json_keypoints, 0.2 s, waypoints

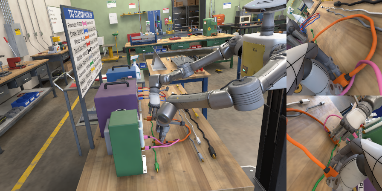R 710 -3 71, 26 -1 -97, 1 100 -1, 20, tips 16 32 134, 27 67 135, 7 69 135, -11 47 60. L 684 174 29, 22 -2 -98, 12 99 1, 14, tips 15 -26 135, 26 -57 136, 6 -57 135, -11 -44 67. Base. Camera 775 1116 650, -1 -93 -36, -99 5 -9
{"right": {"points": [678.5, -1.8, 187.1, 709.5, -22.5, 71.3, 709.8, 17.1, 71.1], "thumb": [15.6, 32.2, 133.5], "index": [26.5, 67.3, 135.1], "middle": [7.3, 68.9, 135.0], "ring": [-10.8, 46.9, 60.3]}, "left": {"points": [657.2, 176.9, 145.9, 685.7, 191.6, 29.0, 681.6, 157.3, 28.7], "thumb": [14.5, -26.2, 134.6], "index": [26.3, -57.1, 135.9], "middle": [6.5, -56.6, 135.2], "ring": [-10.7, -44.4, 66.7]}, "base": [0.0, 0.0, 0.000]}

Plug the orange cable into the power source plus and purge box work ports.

{"right": {"points": [678.5, -1.7, 187.5, 709.6, -15.0, 71.7, 709.8, 9.8, 71.5], "thumb": [14.6, 59.1, 123.3], "index": [24.3, 55.3, 131.1], "middle": [6.0, 57.6, 130.6], "ring": [-10.8, 47.0, 60.3]}, "left": {"points": [657.1, 177.9, 143.8, 684.5, 185.1, 26.8, 682.1, 165.3, 26.7], "thumb": [15.4, -35.4, 133.0], "index": [24.2, -50.2, 133.9], "middle": [6.5, -51.0, 133.3], "ring": [-10.7, -44.5, 66.7]}, "base": [0.0, -0.2, 0.000]}
